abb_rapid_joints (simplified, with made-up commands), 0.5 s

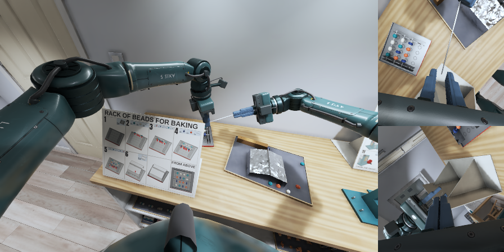R joints 80 56 -91 73 -20 65 22, 546 -211 251, 10 93 -34, -45 -27 -85, 1. L joints 100 -2 -103 59 -70 73 -23, 533 -90 228, 4 -21 -98, -99 -16 0, 18. Torso joints 485. Base. Camera 114 -3 571, 76 -3 -65, -4 -100 0
T_ROB_R: MoveAbsJ [80.5,55.7,-91.4,72.7,-19.9,64.7,22.2], v10, fine, tool0;
T_ROB_R: g_MoveTo 0.9;
T_ROB_L: MoveAbsJ [99.6,-1.8,-102.7,59.1,-70.4,72.6,-22.8], v10, fine, tool0;
T_ROB_L: g_MoveTo 17.9;
Set_torso [484.7];
Set_base [0.0,0.0,0.0];

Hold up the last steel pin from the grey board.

T_ROB_R: g_MoveTo 0.1;
T_ROB_L: g_MoveTo 0.0;
Set_base [0.0,0.1,0.0];
